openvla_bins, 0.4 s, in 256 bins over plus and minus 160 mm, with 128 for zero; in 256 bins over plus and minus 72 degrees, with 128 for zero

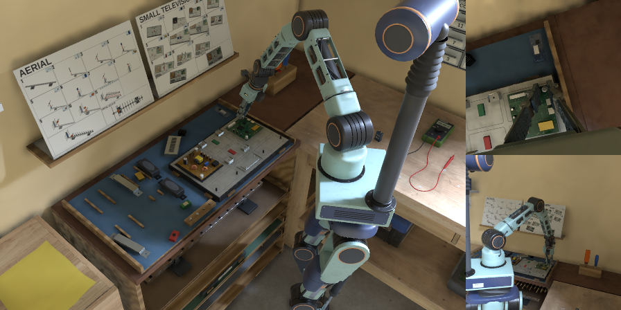R 42 -183 2013, -28 54 80, 66 -50 57, 20. Base. Camera 1299, 1 -74 -68

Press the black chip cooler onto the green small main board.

117 122 111 137 122 114 77 128 128 128
